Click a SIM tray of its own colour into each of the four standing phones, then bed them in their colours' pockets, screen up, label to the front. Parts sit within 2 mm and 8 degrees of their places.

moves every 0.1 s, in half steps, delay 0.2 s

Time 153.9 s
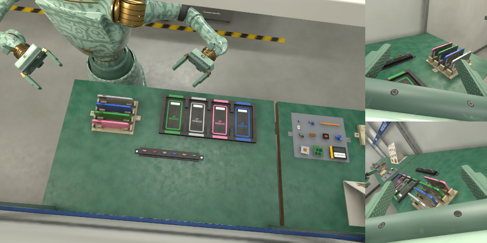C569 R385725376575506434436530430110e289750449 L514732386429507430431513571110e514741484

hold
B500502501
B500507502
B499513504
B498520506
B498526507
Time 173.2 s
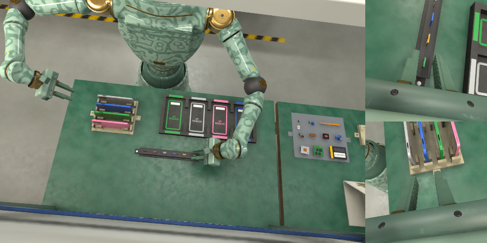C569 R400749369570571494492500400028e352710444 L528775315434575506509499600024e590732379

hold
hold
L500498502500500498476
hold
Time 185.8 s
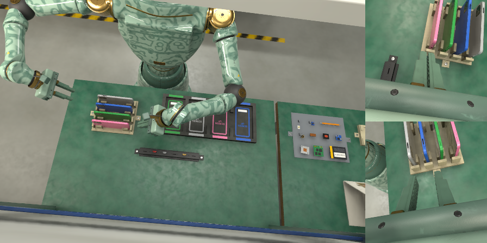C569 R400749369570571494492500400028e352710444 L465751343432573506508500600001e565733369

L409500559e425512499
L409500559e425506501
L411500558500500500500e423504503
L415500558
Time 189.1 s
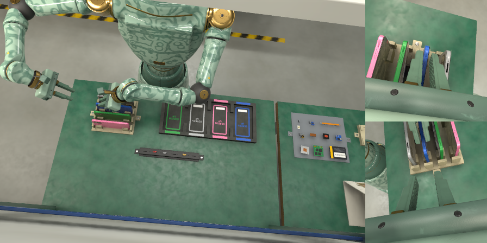C569 R400749369570571494492500400028e352710444 L426761369432573506509500600012e533740373

L500498500
L500500500
L500506500
L500514500
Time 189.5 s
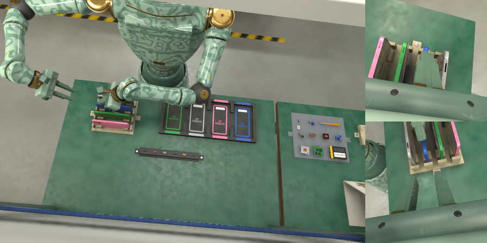C569 R400749369570571494492500400028e352710444 L426760368432573506509500600000e533739373

L500520500
L500524502
L502526502
L502532502
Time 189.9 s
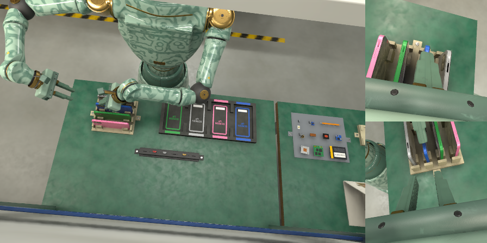C569 R400749369570571494492500400028e352710444 L426762368431572506509500600000e533740373

L502534500
R500500498
hold
hold
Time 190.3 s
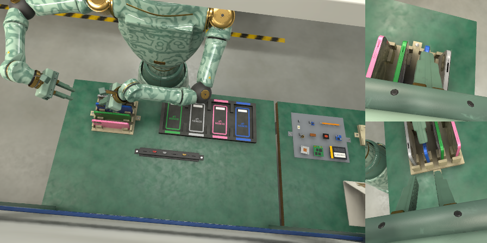C569 R400749369570571494492500400028e352710444 L426762368429570506509501600000e534742374

L502522500
L502506500e492496499
L506482497
L513458494501500496524
L529456481
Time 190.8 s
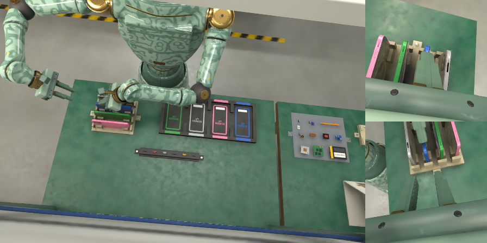C569 R400749369570571494492500400028e352710444 L426761368431572506509500600000e534741373

L549474467
L569488451
L579496443
L585498440500500502500
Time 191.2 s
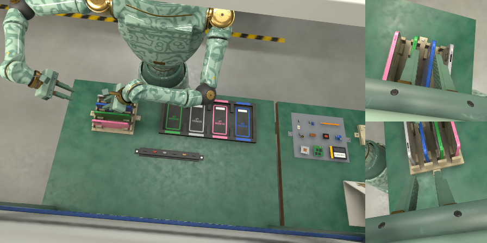C569 R400749369570571494492500400028e352710444 L434755362432573506509500600024e538737370

L587500438e569502502
L585500438e563500503
L583500441
L585500440498500500500
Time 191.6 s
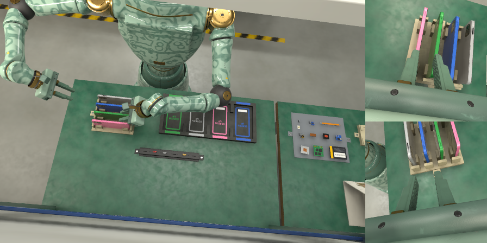C569 R400749369570571494492500400028e352710444 L455755347431572506508499600024e558736369

L585500440
L585508440
L581516441
L579528443500500502500
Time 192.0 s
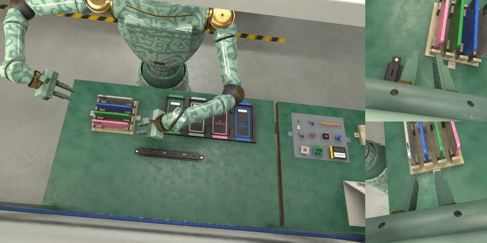C569 R400749369570571494492500400028e352710444 L474755333431572506508500600024e570733370

L578538446
L567540454
L554536462
L532532476
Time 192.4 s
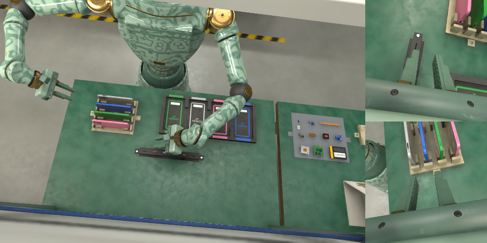C569 R400749369570571494492500400028e352710444 L491763321430571506509500600024e576733372

L514526489
L504516499
hold
hold
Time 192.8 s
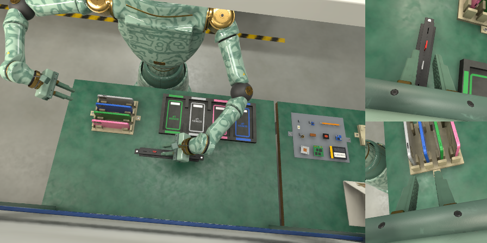C569 R400749369570571494492500400028e352710444 L495769318430571506509500600024e576734373

hold
L500508500
L500518500
L500524500
L500526500
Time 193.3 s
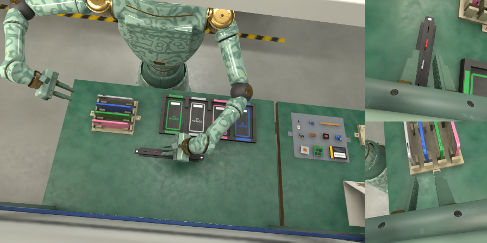C569 R400749369570571494492500400028e352710444 L495770318430571506508500600024e576735373

L500524502
L500520502
hold
hold
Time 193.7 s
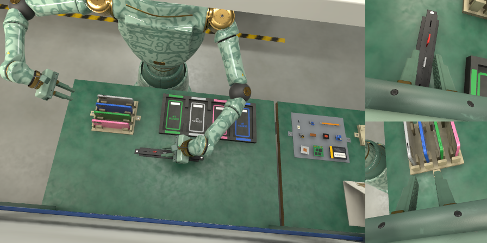C569 R400749369570571494492500400028e352710444 L495776318430571506508500600024e575737374

L500498500500500500476
hold
hold
hold
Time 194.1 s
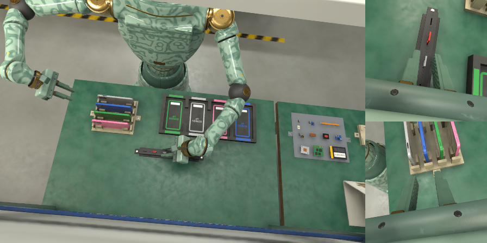C569 R400749369570571494492500400028e352710444 L495776318430571506508500600001e575737374

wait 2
L500486502
L500470502
L500448502e503484495
L498428502e505476491
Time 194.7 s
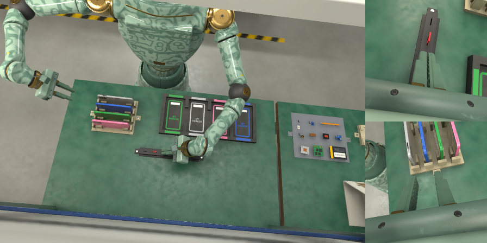C569 R400749369570571494492500400028e352710444 L495774318430571506508500600001e576736373

L492418510
L481420520
L462434535
L442454551
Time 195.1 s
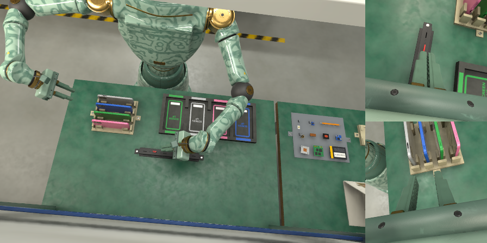C569 R400749369570571494492500400028e352710444 L494759319430571506508500600001e577730371

L430476561
L423492568
L421500571
L421500571e459524497
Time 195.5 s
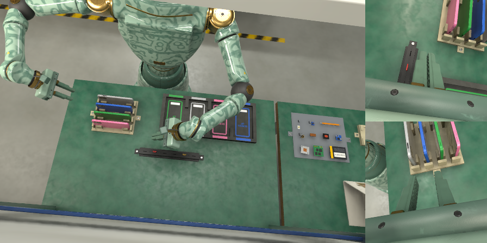C569 R400749369570571494492500400028e352710444 L481750330430572506508500600001e573731370

L421500571
L421502571
L421500571
L423500570
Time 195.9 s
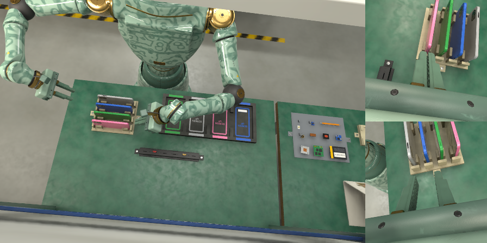C569 R400749369570571494492500400028e352710444 L465751344430571506508500600001e566734370

L421500571
L421500571
L421500571e426510507
L425500568e427510511
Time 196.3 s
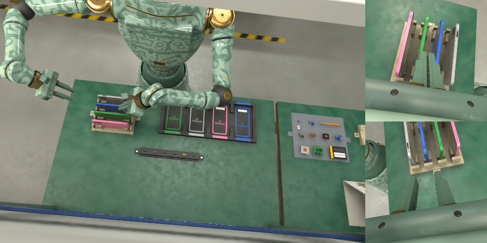C569 R400749369570571494492500400028e352710444 L447751360430571506509500600001e553736369

L435500558e437504511
L451504545498500500500e451502511
L472514527
L488524514
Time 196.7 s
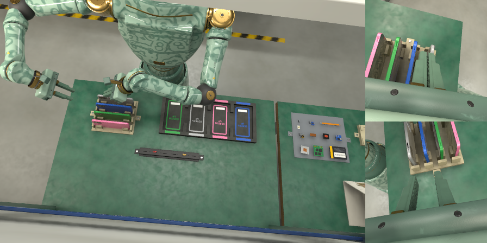C569 R400749369570571494492500400028e352710444 L430751376430571506509500600001e535738371

L496522503
L500518500
L502514500
L502508502
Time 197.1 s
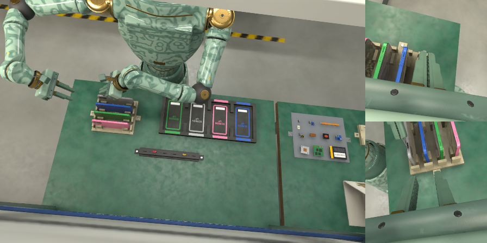C569 R400749369570571494492500400028e352710444 L427755379430571505509501600001e534740373

L500504502
L500502500
hold
hold
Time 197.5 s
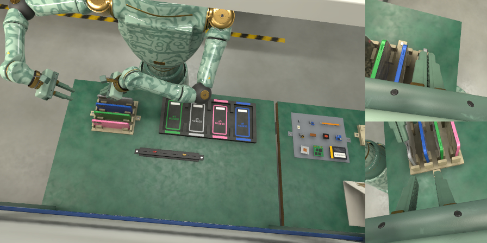C569 R400749369570571494492500400028e352710444 L427757379430571506509501600001e534741373

L500502500
L500508500
L500514502
L500516502
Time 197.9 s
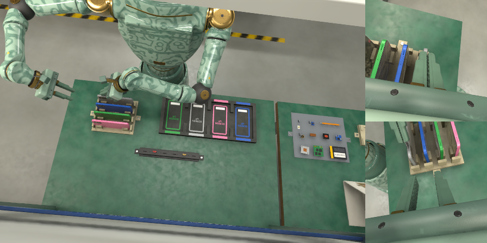C569 R400749369570571494492500400028e352710444 L427759379430571506509501600001e534742374

L502514500
L502510500
L500506502
L500502502500500500511
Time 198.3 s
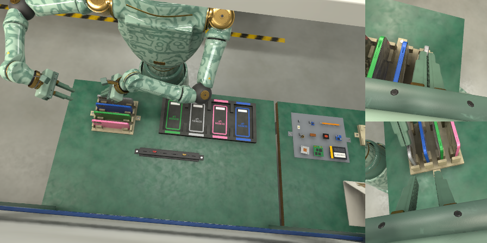C569 R400749369570571494492500400028e352710444 L427761378430571506509501600001e535743374

hold
hold
hold
hold
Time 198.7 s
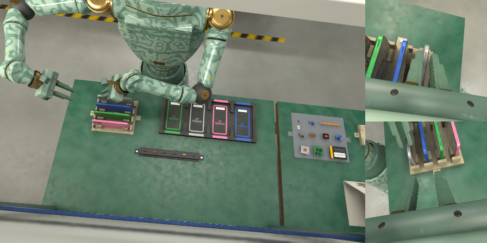C569 R400749369570571494492500400028e352710444 L427762379430571506509501600012e535744375

L500490502
L500484502500500500488
hold
hold
hold
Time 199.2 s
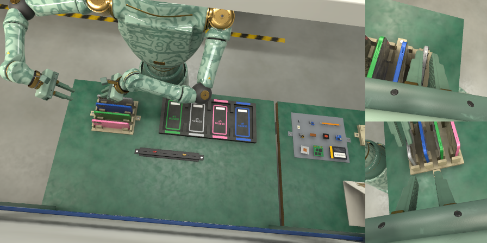C569 R400749369570571494492500400028e352710444 L427760379430571506509501600000e535742374

hold
L500506500
L500514500
L500520500
L502522502
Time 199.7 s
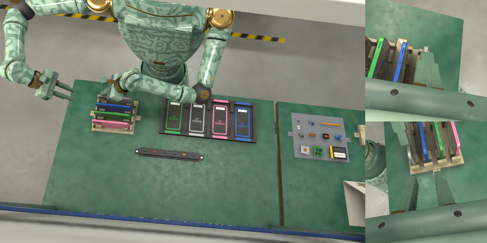C569 R400749369570571494492500400028e352710444 L427761379430571506509501600000e535743374

L502528500
L502532500
L502534500
L500534500
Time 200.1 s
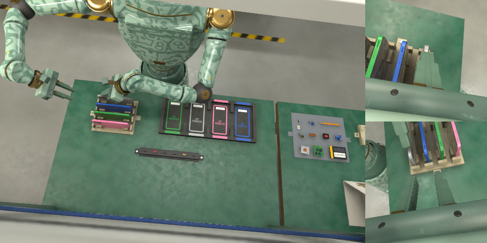C569 R400749369570571494492500400028e352710444 L427762379428569505509502600000e536745375

hold
hold
L500526500
L500518500
L500502500
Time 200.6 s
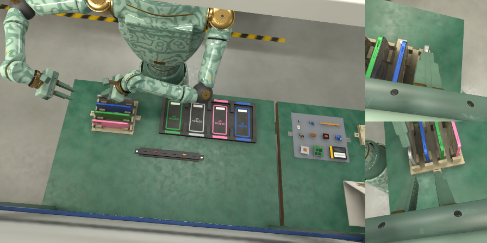C569 R400749369570571494492500400028e352710444 L427762379427568505509502600000e536745375

L500486500
L498476500
L500478502
L500488502
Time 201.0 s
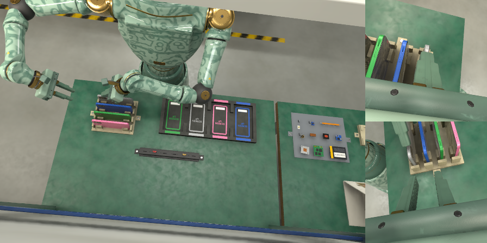C569 R400749369570571494492500400028e352710444 L427760378430571506509501600000e535742374

hold
hold
hold
L502498502
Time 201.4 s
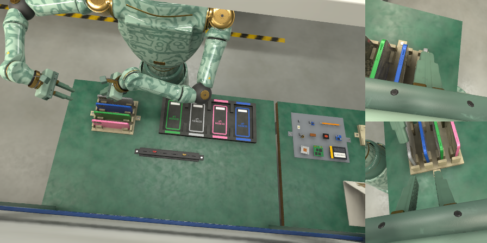C569 R400749369570571494492500400028e352710444 L427758379430571506509501600000e534741373

R500492502e502496500 L502492502e502492502
R500480502e502488500 L500480502e504472499
R500468502e504480499 L500468502e504452499
R500460502e504474501 L500458502498500500500e506440501
R500450502e504468501 L500450502e504436501
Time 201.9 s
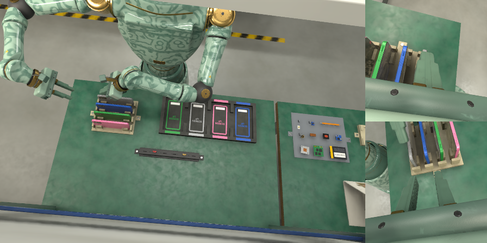C569 R400744369570571494492500400028e353707444 L427754379430571506509501600000e535735373

R500452502e504468499 L500452502e505440503
R502456502e504470499 L500456500e503444506
R502458500498498500500e506468499 L502458500e503446508
R500460500e506466499 L502458502e504448510
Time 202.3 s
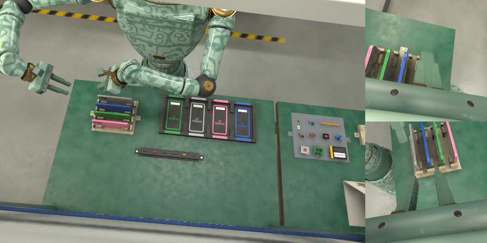C569 R400734369570571494492500400028e354700445 L427743379430571505509501600000e536721374

R500458502e504464501 L500458502e504448510
R500460502e504464499 L500460500e501448508
R500460500e504464499 L500460500e503450508
R502460500e506464499 L502460500e503450508
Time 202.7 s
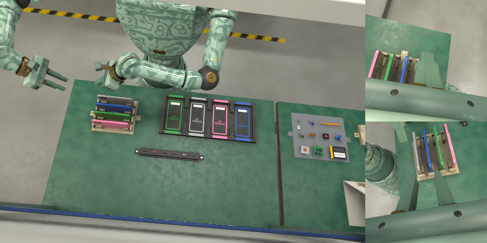C569 R400726369570571494493499400028e355694445 L427735379430571505509501600000e536712375

R502460500e506464499 L502458500e503450508
R500458500e504464499 L500458500e501448506
R500460500e504464499 L500460502e501450506
R500462500e504466499 L500462502e501452506
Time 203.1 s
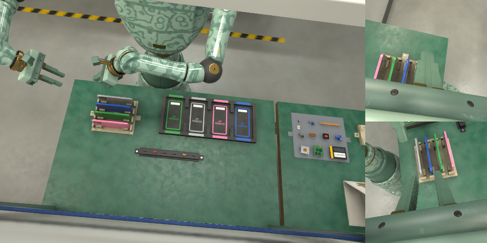C569 R400716369570571494493499400028e356684444 L427725379430571505509501600000e537698377

R500462502502500502500e504466499 L500462500e501452506
R500468500e504466499 L502468500e501454506
R502478500e504470499 L502478500502500500500e503460508
R502490500 L500490500e501476504
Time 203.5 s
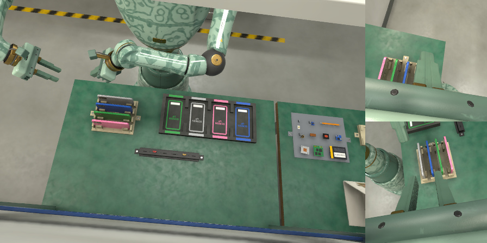C569 R400708369570571495493500400028e357678444 L427718379430571505509501600000e537690378

Le500492500
hold
hold
R500496502
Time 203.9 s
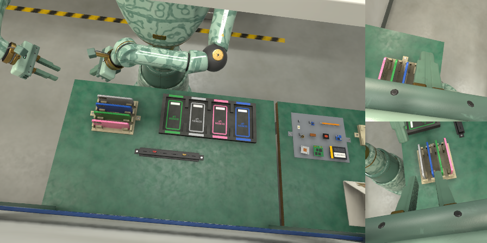C569 R400707369570571495493500400028e357675444 L427716379430571506509500600000e537684379

L502496502500500500540
L502502502498502500540
L507510503494504501540
L515524505488508500540
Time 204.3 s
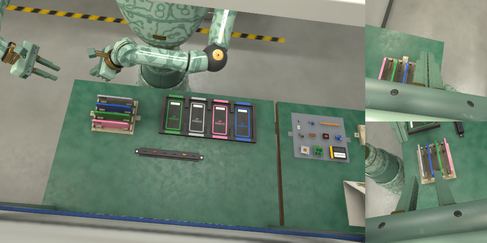C569 R400707369570571495493500400028e357674444 L427716379430571506509501600031e538684379

L522538510482514499540
L533552513478518500529
L544560517474522503500
L554562521477526508500
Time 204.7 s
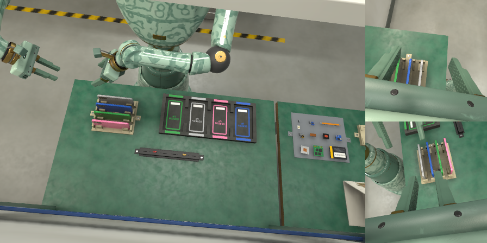C569 R400707369570571495493500400028e357674444 L431723380430572504517511598094e541686379

L563560523480528514500
L569548522487524521500
L573538522494520525500
L573524520499514531500
